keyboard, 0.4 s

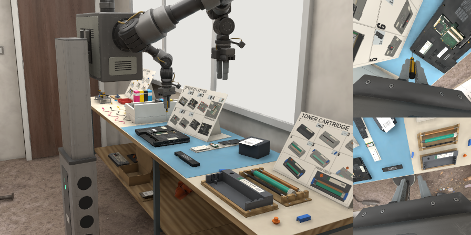R 195 216 1612, 0 100 0, 48 0 -88, 30. L -60 499 2321, 0 100 0, -66 0 -75, 14. Base. Camera 1457, 0 24 97, 100 0 0

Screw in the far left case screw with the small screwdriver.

L> r1 s2 q49 x14
